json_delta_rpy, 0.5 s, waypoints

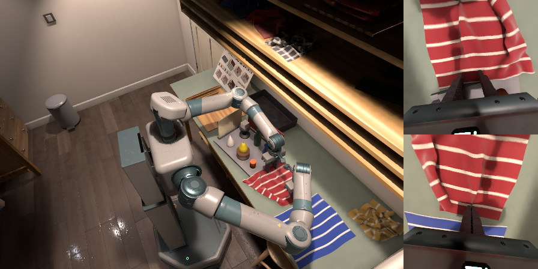R 598 -253 13, 0 0 -100, 99 13 0, 2. L 573 -52 16, 0 0 -100, -99 -14 0, 46. Base. Camera 55 -753 1318, 13 65 -75, 94 -31 -11

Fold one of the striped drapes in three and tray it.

{"right": {"position": {"x": -0.9, "y": -1.0, "z": -4.2}, "rotation": {"roll": -0.1, "pitch": 0.2, "yaw": 0.0}, "grip": 0.00}, "left": {"position": {"x": -0.3, "y": -0.2, "z": -7.9}, "rotation": {"roll": 0.0, "pitch": -0.1, "yaw": 0.0}}, "base": {"forward": -0.1, "left": -0.2, "turn_left": 0.0}}
